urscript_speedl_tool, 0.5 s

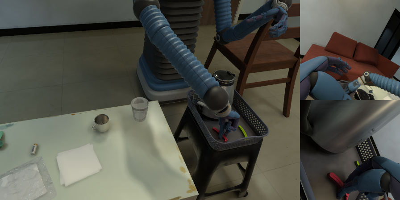R 337 682 560, 7 97 -24, 85 7 53, 5, tips 18 27 145, 15 56 141, 6 38 69, -9 36 58. L 480 331 873, -87 34 -36, -35 9 93, 116, tips 15 27 139, 23 -111 142, 6 -111 142, -11 -111 137. Camera 742, 2 66 75, 100 -4 0

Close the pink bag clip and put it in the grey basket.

speedl(in_tool([-0.016, -0.006, -0.067, 0.00, 0.00, 0.00]), a=5) # right
rq_move(224) # right
set_thumb([-0.002, -0.009, -0.001]) # right
set_index([0.000, 0.008, 0.000]) # right
set_middle([0.000, -0.004, 0.007]) # right
set_ring([0.000, -0.002, 0.006]) # right
speedl(in_tool([0.000, 0.000, 0.000, 0.00, 0.00, 0.00]), a=5) # left
rq_move(0) # left
set_thumb([0.000, 0.000, 0.000]) # left
set_index([0.000, 0.000, 0.000]) # left
set_middle([0.000, 0.000, 0.000]) # left
set_ring([0.000, 0.000, 0.000]) # left
